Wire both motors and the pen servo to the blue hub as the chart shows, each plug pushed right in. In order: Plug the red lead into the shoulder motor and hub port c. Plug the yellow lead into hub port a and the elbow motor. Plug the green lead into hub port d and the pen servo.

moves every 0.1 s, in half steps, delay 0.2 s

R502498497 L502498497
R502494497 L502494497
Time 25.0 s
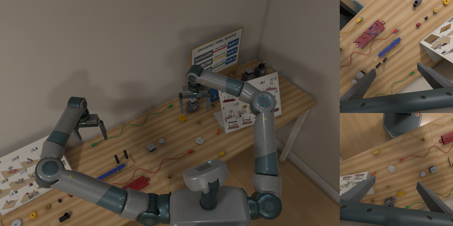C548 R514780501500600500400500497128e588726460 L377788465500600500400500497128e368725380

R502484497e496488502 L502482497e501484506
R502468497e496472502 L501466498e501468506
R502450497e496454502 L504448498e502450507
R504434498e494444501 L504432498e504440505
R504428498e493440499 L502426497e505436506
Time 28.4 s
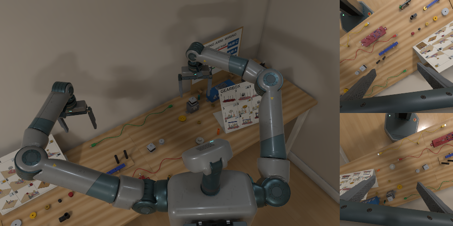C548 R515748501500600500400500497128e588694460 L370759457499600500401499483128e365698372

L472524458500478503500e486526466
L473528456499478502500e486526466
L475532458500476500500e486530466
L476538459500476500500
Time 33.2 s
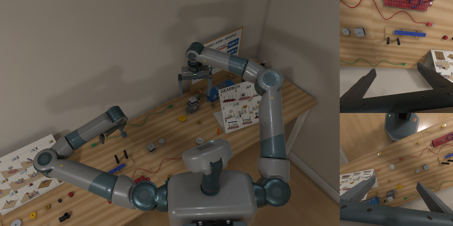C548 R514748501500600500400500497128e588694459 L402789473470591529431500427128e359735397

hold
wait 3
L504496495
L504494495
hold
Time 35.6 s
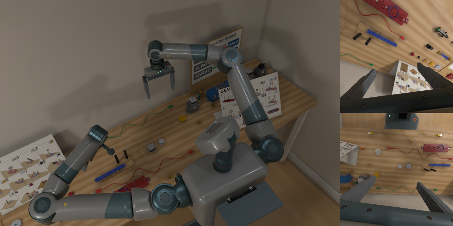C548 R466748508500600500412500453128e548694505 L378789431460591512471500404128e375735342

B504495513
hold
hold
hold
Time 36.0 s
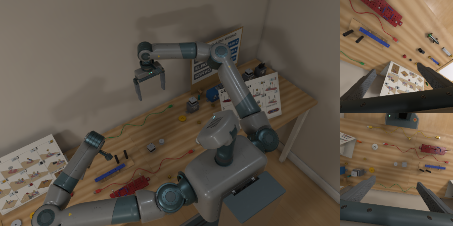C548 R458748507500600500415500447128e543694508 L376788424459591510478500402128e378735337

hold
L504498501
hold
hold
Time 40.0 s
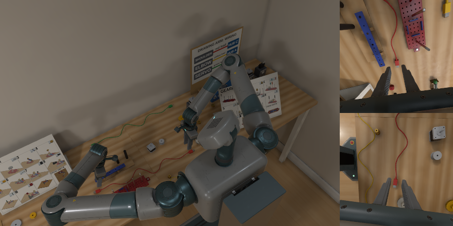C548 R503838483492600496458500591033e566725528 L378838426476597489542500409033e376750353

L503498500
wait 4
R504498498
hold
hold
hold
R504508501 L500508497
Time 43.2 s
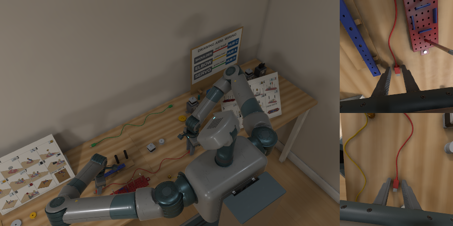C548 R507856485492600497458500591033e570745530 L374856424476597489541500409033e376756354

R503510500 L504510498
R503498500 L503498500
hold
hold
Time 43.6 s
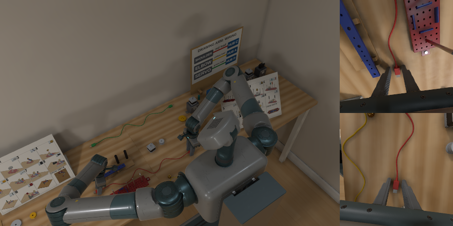C548 R507857485492600497458500591033e570746530 L374857424476597489541500409033e376757355

hold
hold
hold
R503498500499498502500 L501496498
R504498501 L501496498500502500500
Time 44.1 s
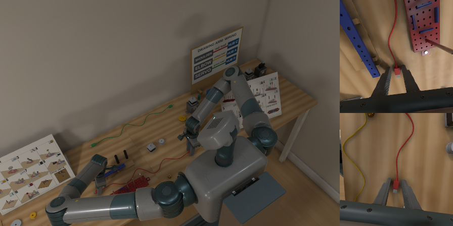C548 R507857485492600497458500591033e570746530 L374857424476597489541500409033e376757354

hold
L501496498
hold
hold
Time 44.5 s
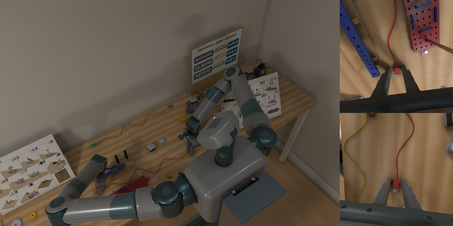C548 R507857485492600496457500590033e571746530 L374857424476597489540500409033e376757354

R503498500500500500467 L503496500500500500467
hold
hold
hold
hold
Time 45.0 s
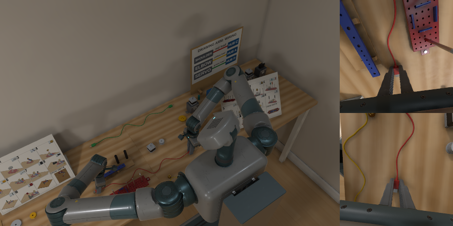C548 R507857485492600496457500590016e571746530 L374857424477597489540500409016e376757354

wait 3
R501490498 L503488500
R501476498 L503474500
R500452497 L506450499
R498428496 L507426501
R495400494e508424496 L509398502
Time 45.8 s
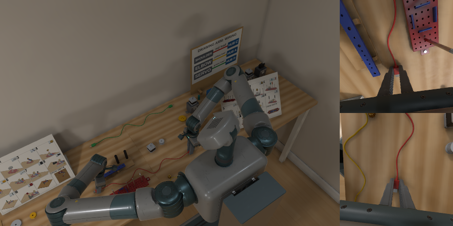C548 R507855485492600496457500591016e572744530 L374855424477597489540500409016e376756353

R492378494e505404491 L510376503
R492362494 L512360504
R492352494 L513352503
R492350494 L513350503
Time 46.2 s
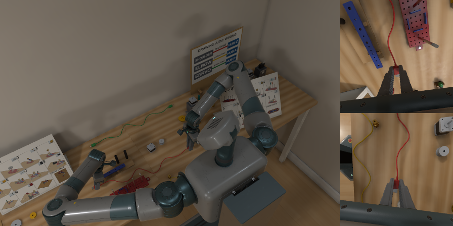C548 R506840484491600496457500590016e573731530 L375840424477597490540500408016e376750350

R492350494e521398476 L515350504e504446501
R490356497500498500500e521404473 L518354509499502502500e501446511
R489366504501494498500e522416474 L522362517499504502500e500446523
R486384522501486498500e523440480 L531382534499510502500
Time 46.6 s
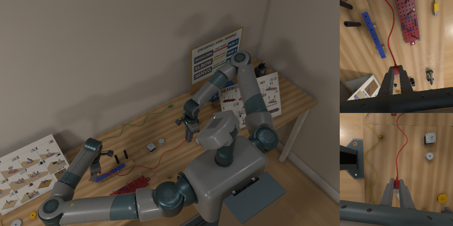C548 R504817484492600496458500591016e577715526 L376817425477597490540500408016e376742349

R485404539500476500500e525462487 L540402553499518502500
R482430559498466499500 L550428579499526502500
R478450577500458500500 L561448598499534502500
R477464588500452500500 L568464611500538500500
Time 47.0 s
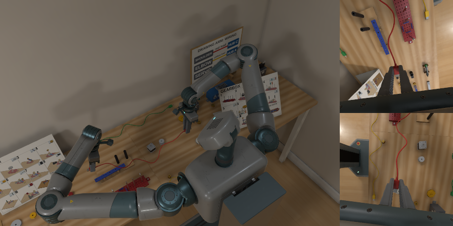C548 R501799487492600496450500587016e581706524 L381799430475596491535500406016e376735356

R475472594502450501500 L572472616502542501500
R475476597503448500500 L575476619502542501500
R474478599503446500500e487522507 L577476620502542501500e522476618
R476478600503446500500e481520505 L575476622502542501500e528474620
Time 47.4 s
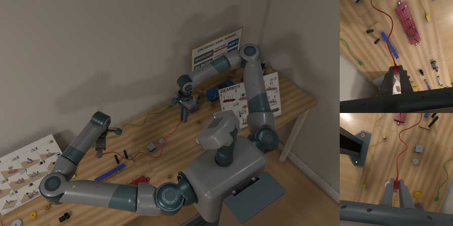C548 R497793503494600493428500569016e583710525 L392793450473596497512500401016e377731374

R476478600503446500500e475522506 L575476622500542500500
R474478599502446501500e471522505 L575476622500544500500
R474478599502446501500e464520505 L577476620502544501500
R474478599502446501500 L577476620503544500500
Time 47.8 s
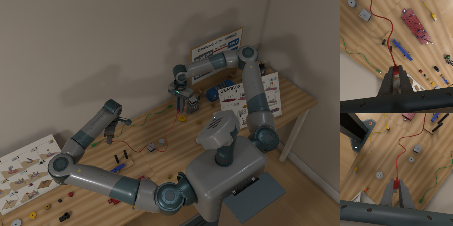C548 R492790519496600493411500545016e580713526 L403789469473596502489500401016e382727392

R475478597503446500500 L575476619502542501500
R474476599503446500500 L577476620502542501500
R474476599503446500500 L575476622502542501500
R474478599503446500500 L577476620502544501500
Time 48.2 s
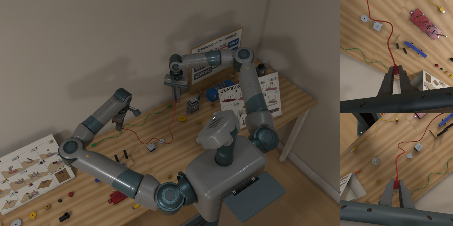C548 R489787532498600492402500521016e574716526 L413786486474596508469500405016e390725409

R475478594503448500500 L575478616502542501500e565492593
R477480586503452500500 L566480604502538501500e562492581
R481482574503458500500 L559482591503534500500e556494568
R484484556504468501500 L545486570503526500500
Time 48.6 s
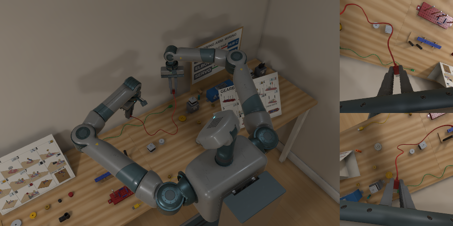C548 R484784548501600492400500493016e564718526 L425783505476596514449499414016e399723424

R488488539503478500500 L533488549503518500500
R493492522502486501500 L519492527
L510494510502506501500
hold
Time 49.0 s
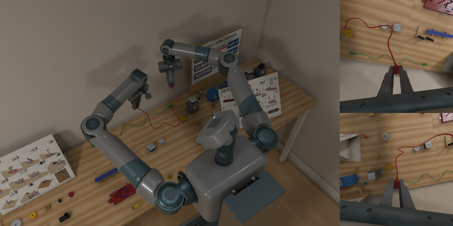C548 R482782557502600493403500476016e557719524 L432781516479596517437500422016e405722430

hold
L501498498
hold
hold
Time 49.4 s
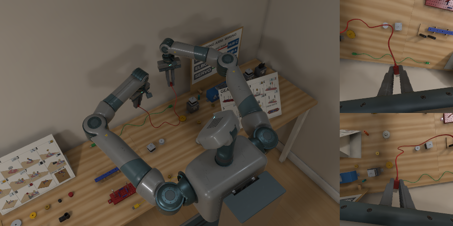C548 R482781558502600493404500473016e557719524 L433781517478596518436500423016e405722431

hold
L500498497
R501498496 L498498496
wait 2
R500498497
hold
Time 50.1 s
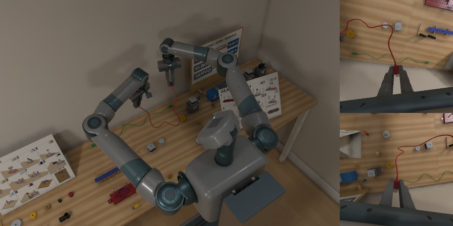C548 R482781558502600493404500473016e557719524 L432781517478596518436500423016e405722430

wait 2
B500497499
B502489497
B504478494
B506466491
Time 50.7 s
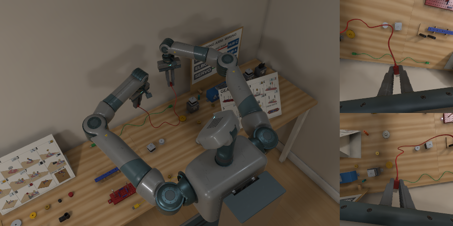C548 R482781558502600493404500474016e559720525 L433781517479596518436500423016e407723432

L511500506 B507455488
B508446486
B509439484
B510435483
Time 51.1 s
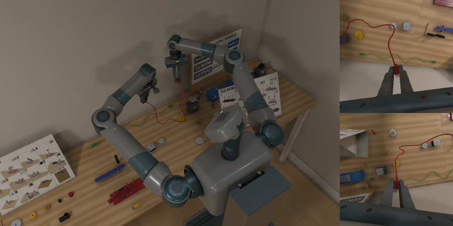C548 R499782570502600493403500476016e577720536 L448781531479596519433500425016e422723448

B510433483
B510433482
B510435483
B509440484
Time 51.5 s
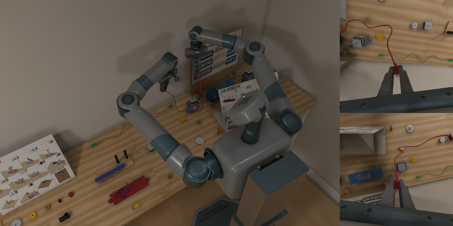C548 R533782593501600493402500482016e606720552 L481781556480596520429500429016e447723472

B508447486
B507456488
B506466491
R493496492501500498500 B503478494
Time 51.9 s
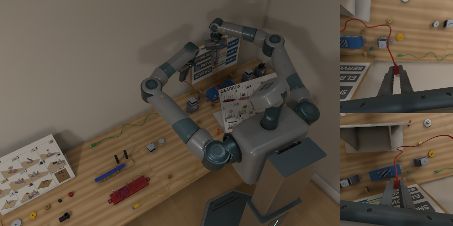C548 R558782607500600493401499486016e630719564 L504781572480596520427500432016e468722490

B501490497
L496498495501500498500
hold
R500498497 L500498497
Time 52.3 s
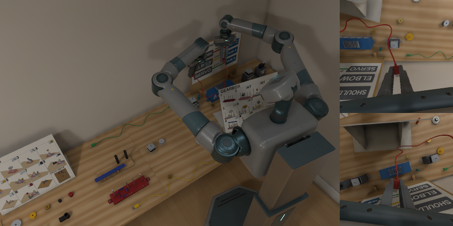C548 R567782611500600493401499487016e637719567 L513781578481596521426500433016e474723495

hold
hold
hold
hold
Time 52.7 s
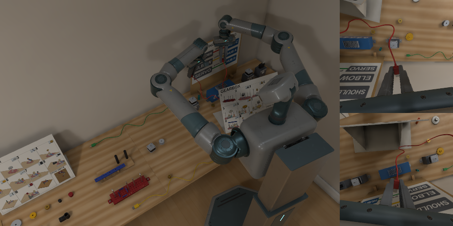C548 R567781611501600493401500487016e637719567 L512781577482596521426501433016e474723495

hold
hold
hold
hold
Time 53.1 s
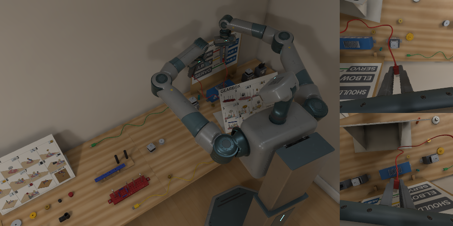C548 R567781611501600493401500487016e637719567 L512781577481596521426500433016e474723495

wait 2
R506508489500498500500 L506508489
R512520481500494500500 L512520481500502500500
R523542467500488500500 L523542464500504500500
R534562453500484500500 L532564452500506500500
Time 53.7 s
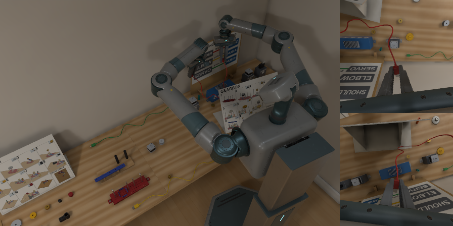C548 R567783610501600493401500486016e638720567 L513782576481596521426500433016e473723495

R542584439500478500500 L545586436500508500500
R548598431499476502500 L549600427498510499500
R547610433499472502500 L548612428498512499500e486560499
R542618439499472502500 L543618437498512499500e487566500
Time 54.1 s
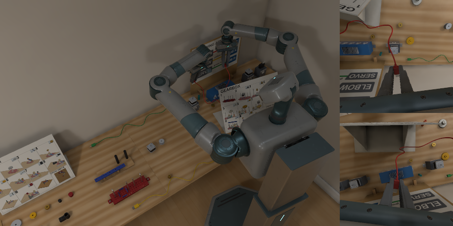C548 R572792604502600494403500478016e649725569 L518792570482596522424500435016e470729494

R530628455500470500500 L531628453498512499500e493568502
R520634470500470500500e508568509 L519634469498512499500
R511640483500470500500 L511638483500512500500
R505636491500472500500 L505636494500510500500
